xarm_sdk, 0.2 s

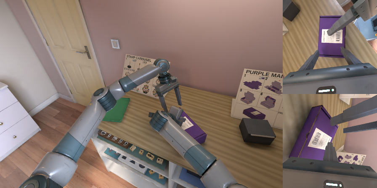R 732 213 115, 75 12 -65, 64 11 76, 0. L 752 300 131, 1 -35 -94, -100 7 -4, 94. Base. Camera 258 -119 755, 44 65 -62, 78 -62 -10
right.set_servo_cartesian([731.7, 213.5, 115.0, 130.4, 0.3, 99.4])
right.set_gripper_position(0)
left.set_servo_cartesian([751.6, 299.6, 131.1, -177.6, -20.1, -95.0])
left.set_gripper_position(627)
base.move(0.0, 0.0, 0.0)

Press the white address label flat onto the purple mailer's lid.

right.set_servo_cartesian([742.8, 215.0, 89.0, 129.8, 0.2, 99.9])
left.set_servo_cartesian([747.4, 282.7, 97.2, -177.6, -20.2, -103.7])
left.set_gripper_position(641)
